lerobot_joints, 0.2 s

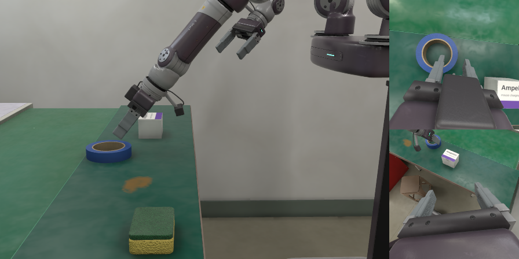R joints 33 -2 43 130 111 44 1, 378 -219 237, 66 35 -67, 57 -81 13, 94. L joints -10 64 30 46 -51 4 54, 691 95 56, 61 -5 -79, -8 -100 0, 46. Torso joints 719. Camera 534 1132 332, -3 -97 -26, -100 3 0
{"right_j1.pos": 32.5, "right_j2.pos": -2.1, "right_j3.pos": 42.6, "right_j4.pos": 130.2, "right_j5.pos": 111.1, "right_j6.pos": 44.2, "right_j7.pos": 1.4, "right_grip.pos": 100, "left_j1.pos": -9.6, "left_j2.pos": 63.6, "left_j3.pos": 30.0, "left_j4.pos": 46.1, "left_j5.pos": -50.8, "left_j6.pos": 4.1, "left_j7.pos": 54.4, "left_grip.pos": 49, "t1.pos": 718.8}

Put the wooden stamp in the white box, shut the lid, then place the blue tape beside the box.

{"right_j1.pos": 32.4, "right_j2.pos": -2.0, "right_j3.pos": 42.6, "right_j4.pos": 130.1, "right_j5.pos": 111.1, "right_j6.pos": 44.2, "right_j7.pos": 1.5, "right_grip.pos": 100, "left_j1.pos": -9.4, "left_j2.pos": 71.7, "left_j3.pos": 19.2, "left_j4.pos": 48.6, "left_j5.pos": -48.0, "left_j6.pos": 4.2, "left_j7.pos": 51.6, "left_grip.pos": 49, "t1.pos": 718.7}
